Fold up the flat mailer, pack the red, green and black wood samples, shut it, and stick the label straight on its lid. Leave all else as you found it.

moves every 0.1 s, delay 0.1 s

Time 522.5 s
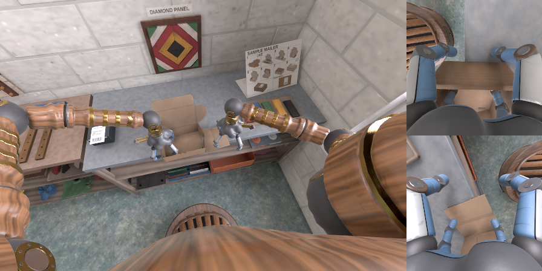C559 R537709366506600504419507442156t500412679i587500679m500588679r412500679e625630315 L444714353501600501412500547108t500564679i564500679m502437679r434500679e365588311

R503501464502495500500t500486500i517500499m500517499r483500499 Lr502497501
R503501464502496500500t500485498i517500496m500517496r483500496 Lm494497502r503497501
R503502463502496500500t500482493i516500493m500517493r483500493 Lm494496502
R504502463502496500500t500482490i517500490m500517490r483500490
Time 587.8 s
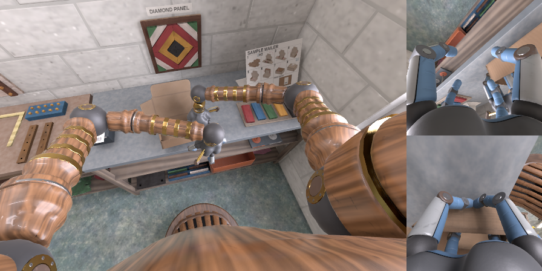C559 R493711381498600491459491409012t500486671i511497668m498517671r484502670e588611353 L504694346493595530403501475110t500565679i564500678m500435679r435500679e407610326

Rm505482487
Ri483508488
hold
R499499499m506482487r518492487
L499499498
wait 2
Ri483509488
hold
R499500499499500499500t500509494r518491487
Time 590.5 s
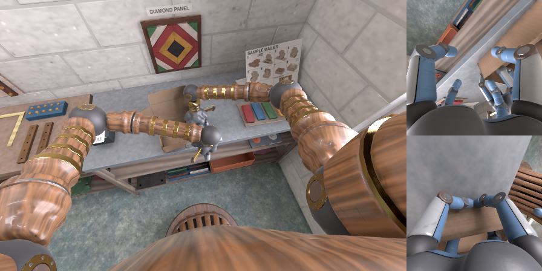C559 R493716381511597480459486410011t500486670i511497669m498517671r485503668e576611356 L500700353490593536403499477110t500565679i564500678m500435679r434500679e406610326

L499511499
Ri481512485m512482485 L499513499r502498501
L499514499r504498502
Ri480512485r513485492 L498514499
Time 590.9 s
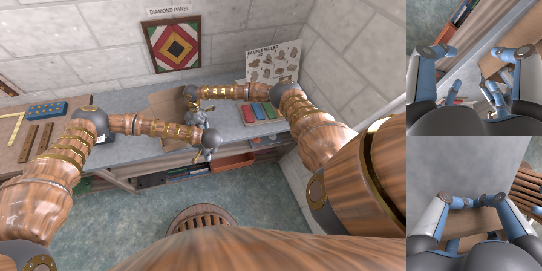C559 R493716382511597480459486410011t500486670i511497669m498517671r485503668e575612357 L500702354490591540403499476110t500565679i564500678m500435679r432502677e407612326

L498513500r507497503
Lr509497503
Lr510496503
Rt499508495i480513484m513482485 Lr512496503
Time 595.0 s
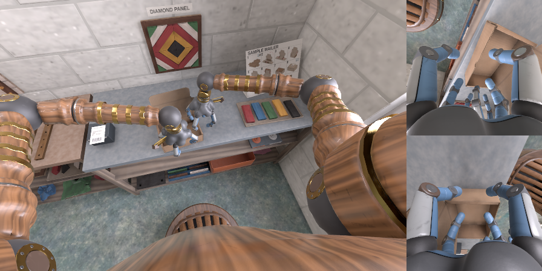C559 R496691385488599497461492408087t500446679i553500679m500553679r447500678e600603352 L468686351500598518401498510097t500558679i558500678m500442679r442500679e373589316

R536496517500493505500 L456498522490516503500
R538497518500492506500 L456499521490516503500
R538498518500493506500 L460504520491514503500e496486499
R536498518500493506500 L466512518493511503500
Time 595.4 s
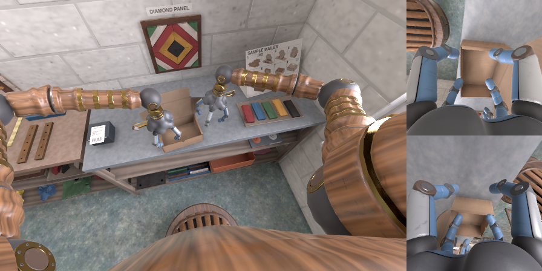C559 R512690393480598495472490405100t500440679i559500679m500560679r441500678e613601345 L448686361499600503406498535097t500559679i559500678m500442679r442500679e364578311

R527496521500492506500 L480527514497507502500
R517495525500492506500e501498500 L491540509
R504493530500492506500 L497543503
R493491532500492506500 L500538500e512524504
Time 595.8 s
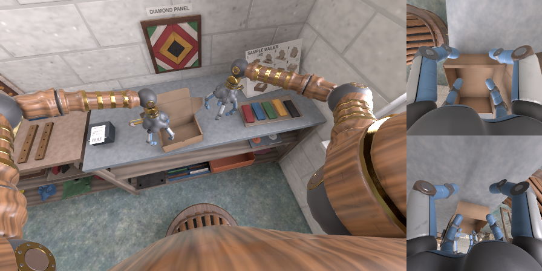C559 R522688404472596492485487402100t500440679i560500679m500560679r441500678e619601341 L440700366497600498410498543097t500559679i559500678m500442679r442500679e365582312

R486491527499493505500 L500530498e511519504
R482492519500494504500 L500521498e507513502
R480494508501497503500 L500516498e506512501
R481496499500499501500 L500512498
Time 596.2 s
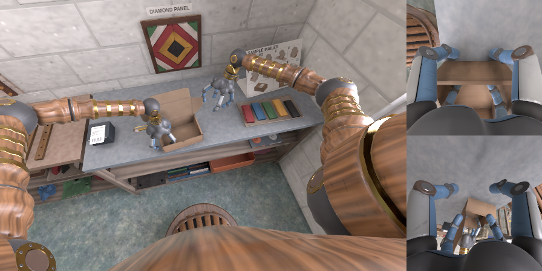C559 R515685414465593487496485401100t500440679i560500679m500560679r441500678e611601346 L440712366497600499410498543097t500559679i559500678m500442679r442500679e369590312

R483498494 L500508498
R486500493501500500500 L499510498500500501500r499499501
R492500496 Lm499498501
L498510498m499497502
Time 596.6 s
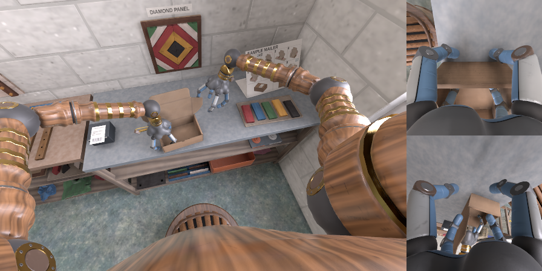C559 R509685413465593488497486401100t500440679i560500679m500560679r441500678e607602349 L440714367499600500410499543096t500559679i559500678m501443678r442501678e369593313

Lr498498502
Lm498497502
R499499499 Lr497498502
R495499497 Lm497496503
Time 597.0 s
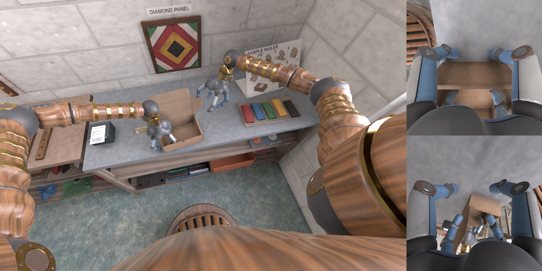C559 R508685413465593488497486401100t500440679i560500679m500560679r441500678e606602349 L440714367500600500410500543097t500559679i559500678m501442678r443501678e368593312

R493499493 Lr496497503
R499499488
R508500483e512500494 Lm497496503
R511501479499501500500e516500491 Lr495498503
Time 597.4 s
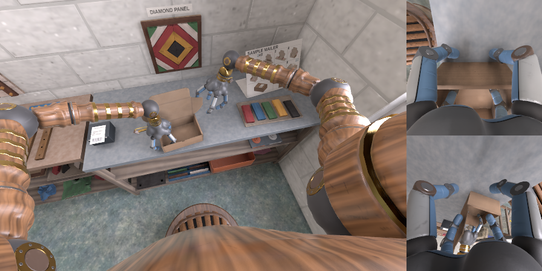C559 R508684409465593488497486401100t500440679i560500679m500560679r441500678e607603349 L440714367500600500410500543097t500559679i559500678m501442678r443500678e368593311

R510503476498503500500e515504489 Lr495498502
R506505475497506499500e513506489 Lm496496502
R501506474496508499500r502501500e509507491 Lr494498502
R496506474496510499500r503503500e506507492 Lm496495502
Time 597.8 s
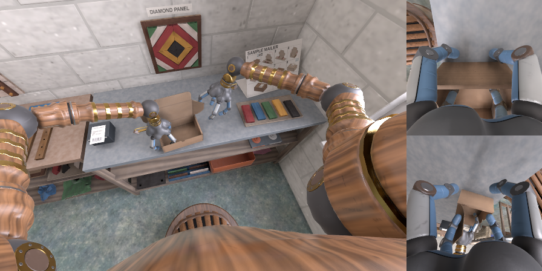C559 R511686399465593488489483402100t500440679i560500679m500560679r438498679e615603344 L440714367500600500410500543097t500559679i559500678m501442679r442500679e367592312

R493506474495511498500
R489505476495511498500r503505501 Lr494497502
R485503479495511498500 Lm496494503
R483500483496510497500r501505501
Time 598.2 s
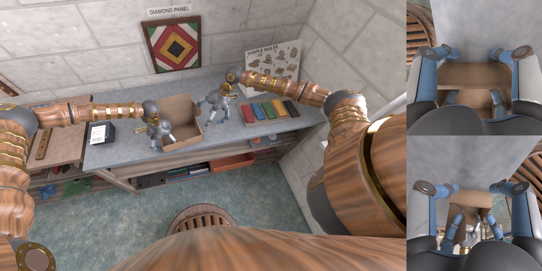C559 R508688389464593488472477407100t500440679i560500679m500560679r441498679e618607340 L440714367500600500410500543097t500559679i559500678m500442679r442500679e367593312

R482498487497508496500 Lr493497502
R482497492500506497500r499504500
R483497496502504498500e490497509 L500510498m496493502
R485498498503504499500r497504500e492497508
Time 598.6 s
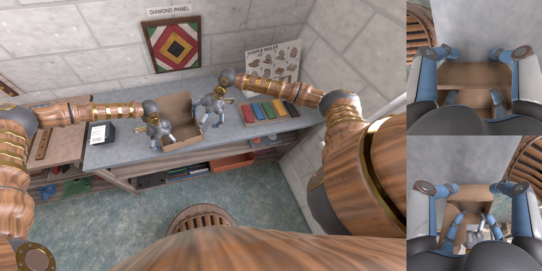C559 R501688385466594490459476412100t500440679i560500679m500560679r443500679e615608341 L440714367500600500410500543097t500559679i559500678m500442679r442500679e368593312

R489497499503503499500r496503500 Lr492497502
R501497500500498499500
R513498504497494499500r495501500 Lr492498501
R520500508497493500500 Lm496494502
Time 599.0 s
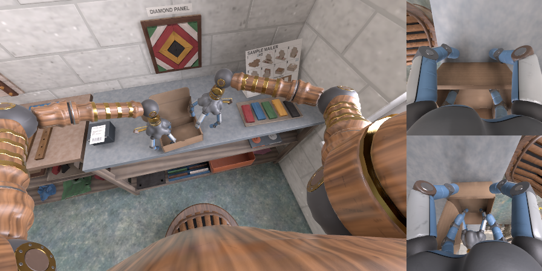C559 R500687385468594492458478412100t500440679i560500679m500560679r442503679e614606343 L440713368500600500410500543098t500559679i559500678m500441679r442499679e368592312

R522500512500493500500r496499499
R522497517502494499500r497498499 Lr492498502
R519495520503495497500 Lm496493502
R511496513r501498500e498489506
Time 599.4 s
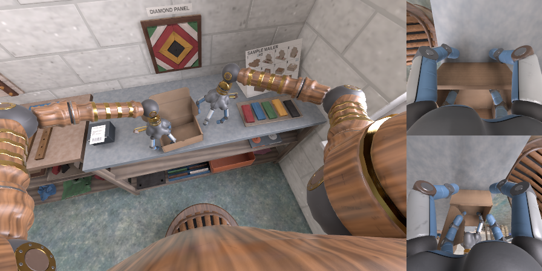C559 R509686391469595489466478408100t500440679i560500679m500560679r438502678e617604342 L440713367500600500410500543098t500559679i559500678m500441679r441500678e368592312

Rr502499501
hold
Lr492499502
hold
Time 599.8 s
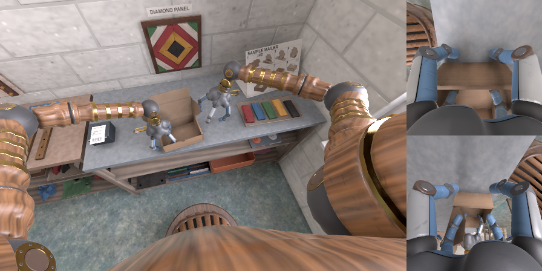C559 R511686393471595489467480408100t500440679i560500679m500560679r439500679e617602343 L440714367500600500410500543098t500559679i559500678m500441679r441499678e368593312

Lm497493502
R500500500
R500501500
Lr492499503
R500500500
Lm497493503
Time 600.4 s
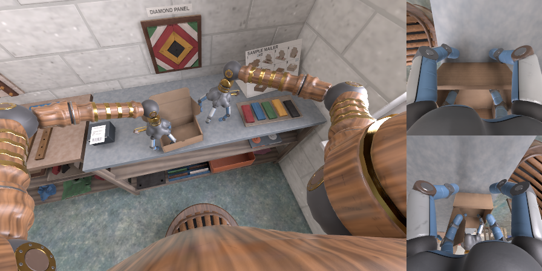C559 R511686393471595489467480408100t500440679i560500679m500560679r440500679e617602343 L440714367500600500410500543098t500559679i559500678m500441678r441500678e368593312

hold
R502499500500502500500t500501500i498500500m500499500r502500500 L501508498498499505500
R506498500500506499500t500506499i490500498m500491498r510500498 L502503498497499508500r491499502
R513498501501510498500t500502500i498500500m500498500r502500500 L502502500497500508500
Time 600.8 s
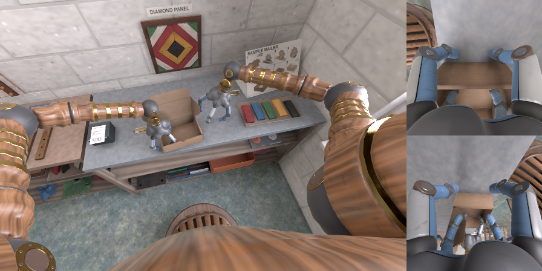C559 R512686393471595490466480408100t500440679i559500679m500560679r440500679e617602343 L440713367499600500410499543098t500559679i559500678m500441679r441499679e368592312

R519497502501515497500t500505499i493500499m500493499r508500499 L501503504
R522496502501519496500t500499501i503500501m500502501r498500501 L499504508
R522496502501521496500 L497505511m496493501r492501501
R520498502500522496500e510497493 L495505513m497496500
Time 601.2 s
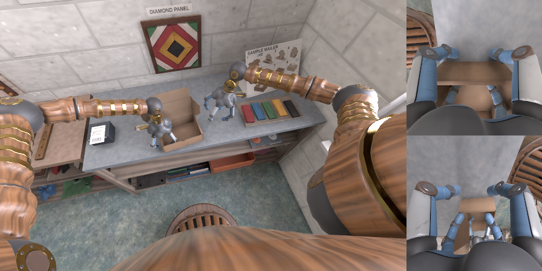C559 R519685394474596497446483418089t500445678i553500678m500554678r447500678e623601338 L440713369494600497410496543101t500559679i559500678m500439680r440498680e372591315

R518500502499522496500e507497495 L494505514r494502501
R516501502499522495500m500501500 L494505513m499500500r495503501
R514502500499523495500 L495505510m500502500r496504500
R511503499499523496500 L496499507m500503500
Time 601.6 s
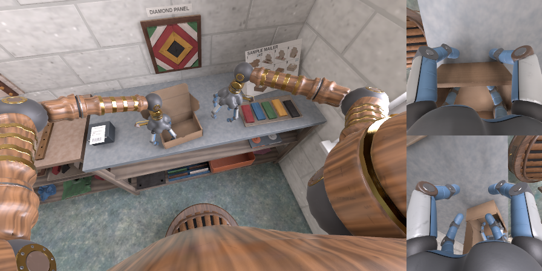C559 R528685396480598504420486441094t500443679i557500679m500557679r444500679e627600335 L438713375494600497410496543104t500559679i559500678m498435680r439497680e373592317

R510504500499522496500 L497487502m500504500r497505500e504491506
R509503500498522496500 L499470499m501504500r500502500e499481505
R510503498498522496500 L500453498m501503499r504500499e493472502
R510503498498522496500 L497447495500499501500t500501500i501500500m501501499r504498499e489468499
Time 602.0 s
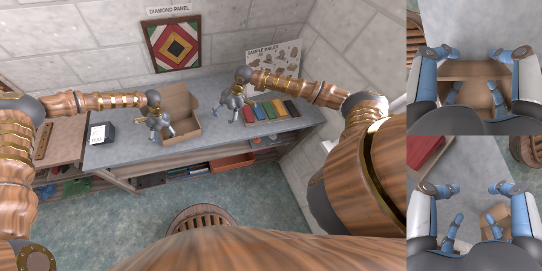C559 R533686396488599507404490473094t500443679i557500679m500557679r444500679e628602332 L438707376492600497410494543100t500559679i559500678m499439680r436502680e373587317

R510504499497522497500 L493451491500498500500e486470495
R510504500497522497500 L482462484499495499500m501500500
R510504500497522497500e494504503 L468477476499492499500
R508504499497521497500 L457488470500490498500
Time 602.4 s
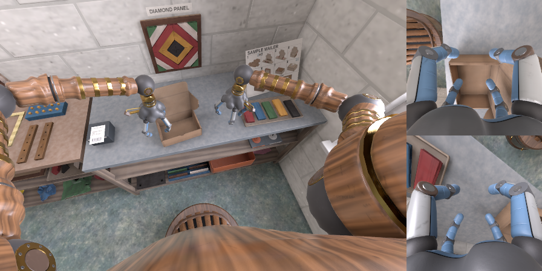C559 R538688396495600506400495507095t500443679i557500679m500557679r444500679e627605332 L434686373492600498408494539100t500559679i559500678m500440679r439500679e365573313

R508503499497519498500 L453493467500489498500
R507502499497516499500 L453493465500488498500e465492458
R507502499498513499500 L454493465500488499500e468490457
R505502500499510499500 L454493466500489499500e470492454
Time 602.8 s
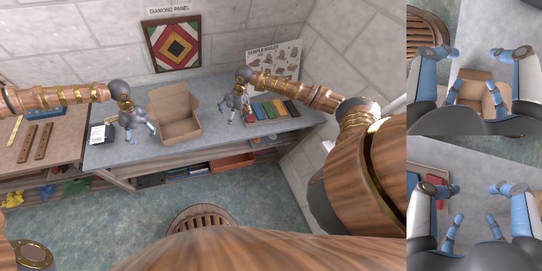C559 R543690396499600502407498536095t500443679i557500679m500557679r444500679e627608332 L415682359495600497403496523100t500559679i560500678m500440679r440500679e349569295

R504501500499507499500 L454494467500489499500e473492453
R502500499499504499500 L454493467500489499500e476490452
L454493466501488499500e478490450
L454493466501488499500e482489449
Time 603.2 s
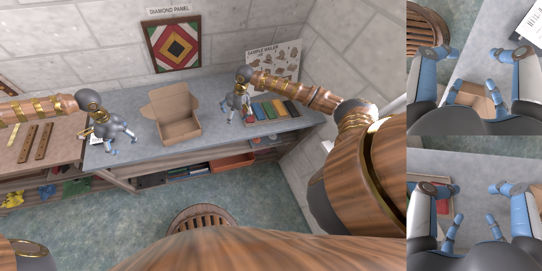C559 R545691396500600500412500547095t500443679i557500679m500557679r444500679e626609332 L395679345497600498400498506100t500559679i560500678m500440679r440500679e335565273

L455493467500489499500
L459493470500490499500
L465495474501491499500
L473496480501493500500
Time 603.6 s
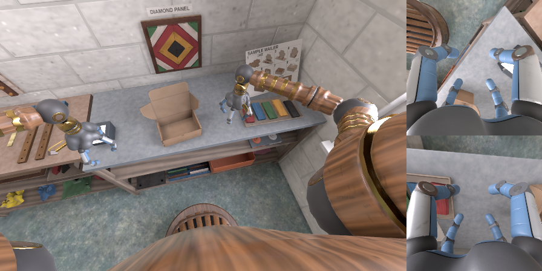C559 R545691397501600500412500547095t500443679i557500679m500557679r444500679e626609332 L375676331500600499401500489100t500559679i560500678m500440679r440500679e329560249

L481496486500495500500e498495482
R501500500 L489497492e500496494
L496499496e500498500
hold
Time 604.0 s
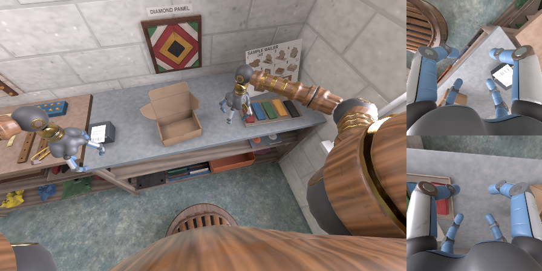C559 R545690397501600500412501547095t500443679i557500679m500557679r444500679e626609332 L366674324501600500402501481100t500559679i560500678m500440679r440500679e327558239

hold
hold
hold
hold
R501499499 L502499500
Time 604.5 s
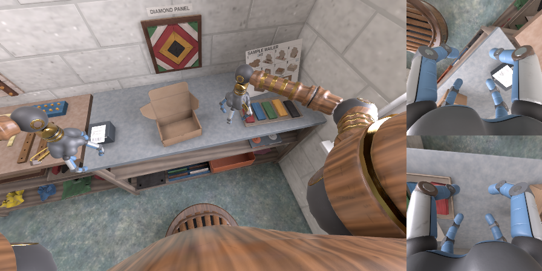C559 R545691397501600500412501547095t500443679i557500679m500557679r444500679e626609332 L366675324500600500402500481100t500559679i560500678m500440679r440500679e327558238

hold
hold
hold
B501496498
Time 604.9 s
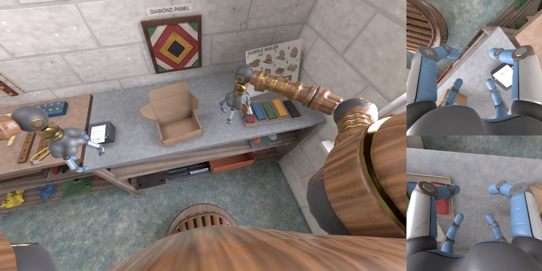C559 R545691397501600500412501547095t500443679i557500679m500557679r444500679e626609332 L366675324500600500402500481100t500559679i560500678m500440679r440500679e327558239

B505485492
B511470485
B515458479
L507497503 B517451476
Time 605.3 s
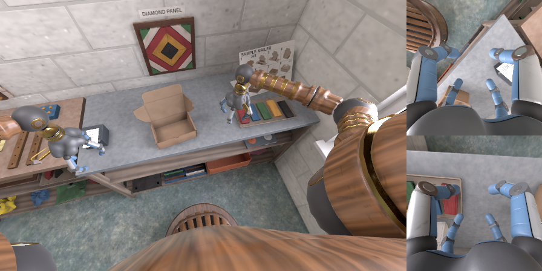C559 R547690398501600501412501547095t500443679i557500679m500557679r444500679e626609334 L368675325501600500402501481100t500559679i560500678m500440679r440500679e328558238

B517451475
B515458479
B510472485
B504488493
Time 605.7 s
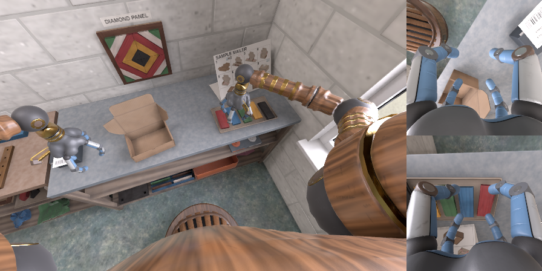C560 R544691396500600500412500547095t500443679i557500679m500557679r444500679e621609330 L365674323500600499402499481100t500559679i560500678m500440679r440500679e323558235

hold
hold
hold
hold
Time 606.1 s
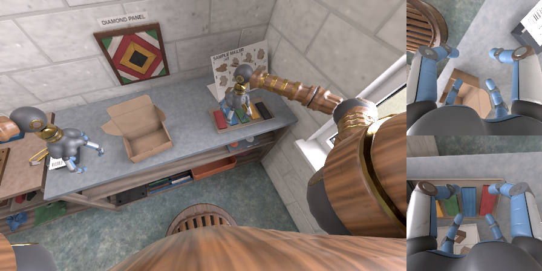C559 R545690397501600500412501547095t500443679i557500679m500557679r444500679e627609333 L366675324501600500402501481100t500559679i560500678m500440679r440500679e329558239

hold
hold
hold
hold
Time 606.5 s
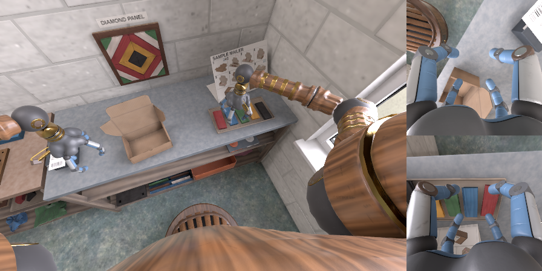C559 R544691396500600500412500547095t500443679i557500679m500557679r444500679e625609332 L366674324500600500402500481100t500559679i560500678m500440679r440500679e327558238

hold
R505501504t500502500i499500500m500499500r501500500
R511504512
R518507519500499500500
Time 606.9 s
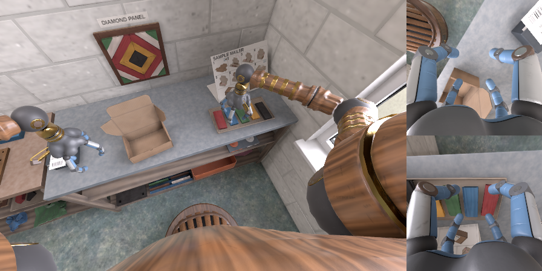C559 R546691398501600500412501547093t500444679i556500679m500557679r444500679e626609332 L366675324500600500402500481100t500559679i560500678m500440679r440500679e328558239

R522509524500498500500m500499500
R524509526
R523508525501499501500
R520507521501499500500e496497505
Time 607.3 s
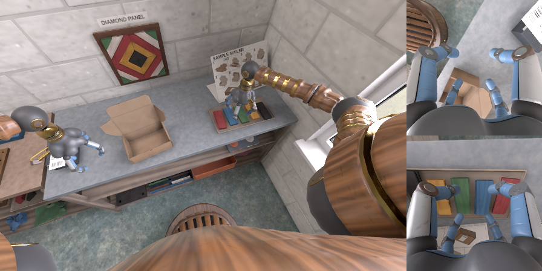C559 R555695409500600499411501545092t500445679i556500679m500556679r444500679e625609333 L366674324500600500402500481100t500559679i560500678m500440679r440500679e327558238

R517506517501499500500e495496507
R512504513
R508502508
R504501503
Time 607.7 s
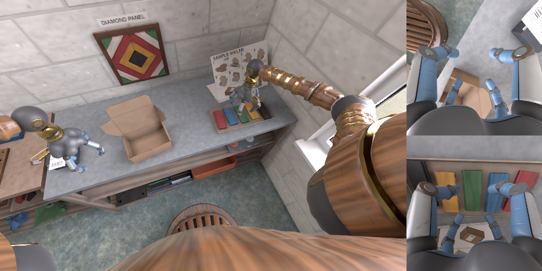C559 R562698416500600500410500544091t500445679i556500679m500556679r444500679e624607334 L366675324500600500402500481100t500559679i560500678m500440679r440500679e327558238

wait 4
R501499500
hold
hold
hold
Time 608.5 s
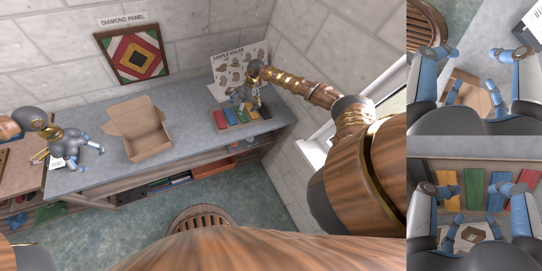C559 R562698417500600500410500544091t500445679i556500679m500556679r444500679e624608335 L366675324500600500402500481100t500559679i560500678m500440679r440500679e327558238

R502509499t500501500i498500500m500498500r502500500
R502519500
R501522500m500499500
R500520499
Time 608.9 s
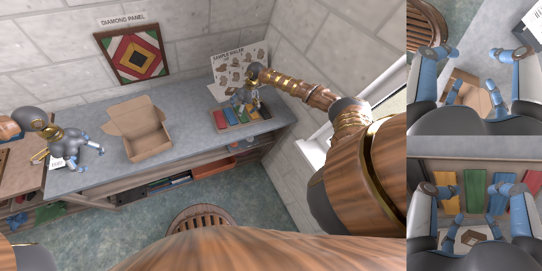C559 R563704418500600500410500544089t500445679i554500679m500554679r446500679e623610334 L366674324500600500402500481100t500559679i560500678m500440679r440500679e327558239

R501516499
R501512499t500498500i503500500m500502500r497500500
R501506498t500497500i504500500m500503500r496500500
R500501498m500503500
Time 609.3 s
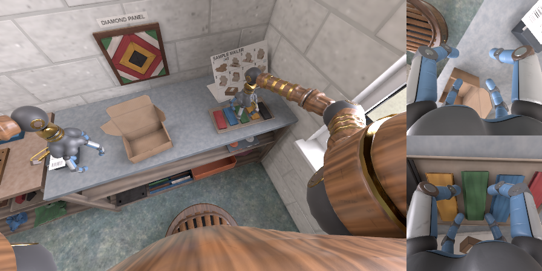C559 R563711417500600500410500544091t500445679i555500679m500555679r445500679e621613334 L366675324500600500402500481100t500559679i560500678m500440679r440500679e327558238

R500499499
Rt500498500i502500500m500502500r498500500
R500500499t500496500i503500500m500504500r497500500
R500501499
R500501499
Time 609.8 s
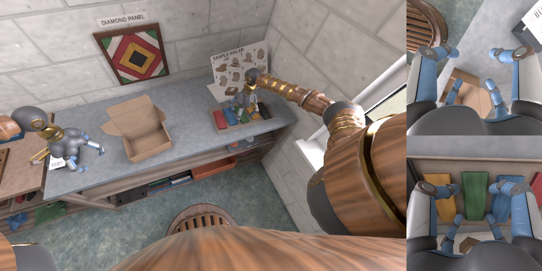C559 R563711417500600500410500544096t500442679i558500679m500558679r442500679e621614334 L366675324500600500402500481100t500559679i560500678m500440679r440500679e327558238

R500502499t500503500i498500500m500498500r502500500
R501503499t500508498i490500498m500491499r511500498
R501504499t500515496i479500495m500480495r522500494e496498505
R501503500t500522494i469500491m500470491r531500490e496498505
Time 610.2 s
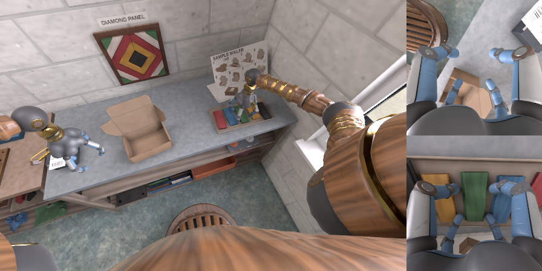C559 R563712417500600500410500544094t500443679i557500678m500556678r443500679e620614334 L366675324500600500402500481100t500559679i560500678m500440679r440500679e327558239

Rt500518495i474500492m500475492r526500492
R501500499t500517495i478498493m497478493r526503491
Rr524503491
hold
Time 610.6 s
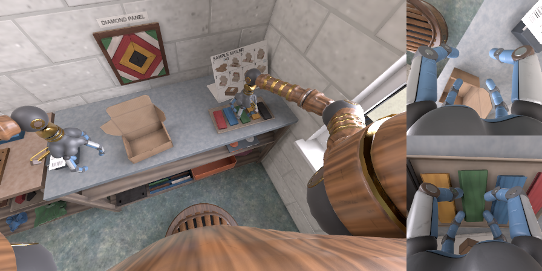C559 R563712418500600500410500544068t500453677i540505674m505540674r455496677e620614334 L366674324500600500402500481100t500559679i560500678m500440679r440500679e327558239

hold
hold
R501503499
hold
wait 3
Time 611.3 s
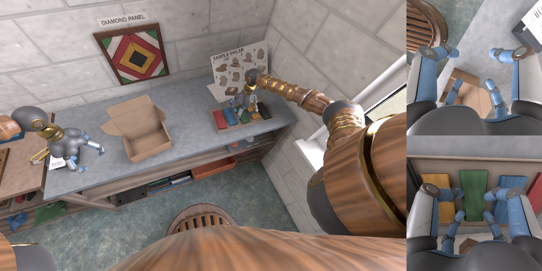C559 R563712418499600500410499544067t500454677i540505675m505540675r457494677e620614335 L366675324500600500402500481100t500559679i560500678m500440679r440500679e327558239

hold
R503502498500501499500t500512496i486496495m496486495r518504493
R504500497t500502499i499496500m496499500r504504498
R504500497t500490502i514496504m496514504r488504502
R503500498t500485502i520496504m496519504r483504502
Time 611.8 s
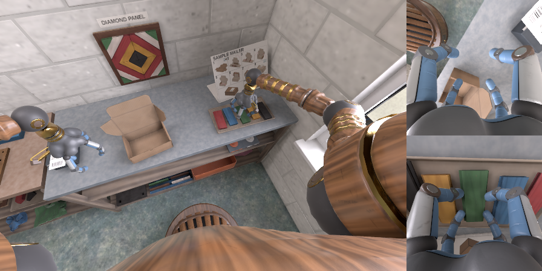C559 R563712417500600500410500544067t500454676i541506675m505541675r457495677e621614334 L366675324500600500402500481100t500559679i560500678m500440679r440500679e327558239

Rt500484503i522495504m495521504r482505502
Rt500493501i511497501m498511501r489503501
Rt500499500i503499500m499503500r496501500
Ri499500500
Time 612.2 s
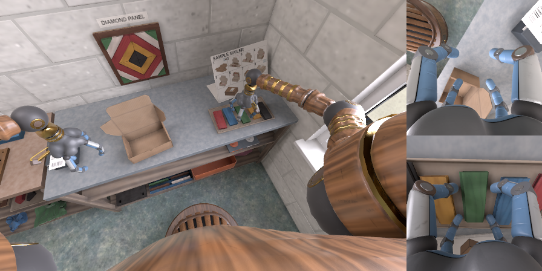C559 R564712417500600500410500544103t500439679i562500679m500562679r439500679e621614334 L366674324500600500402500481100t500559679i560500678m500440679r440500679e327558238

R500500499r501500500
R500501499m500499500
R501501499
R501501499
R501501499
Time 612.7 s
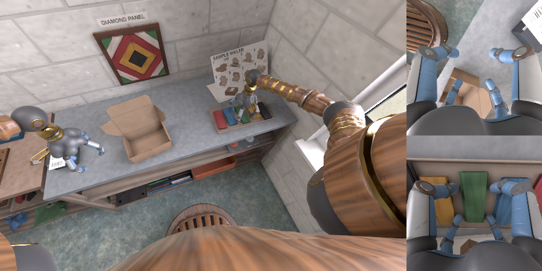C559 R564713417500600500410500544101t500439679i561500679m500561679r439500679e621614334 L366674324500600500402500481100t500559679i560500678m500440679r440500679e327558238

hold
R500500499
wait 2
Rt500503500i497500500m500497500r503500500
Rt500508500i491500500m500492500r508500500
Rt500512500i487500500m500488500r512500500
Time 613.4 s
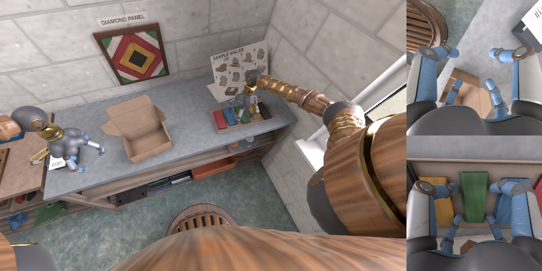C559 R564713417500600500410500544100t500440679i560500679m500560679r440500679e620614334 L366674324500600500402500481100t500559679i560500678m500440679r440500679e327558238

Rt500512500i487500500m500488500r512500500
Rt500503499i495500499m500495499r504500499
Rt500504498i491499497m500492497r507501498
Rt500505498i490498496m499491497r507501497
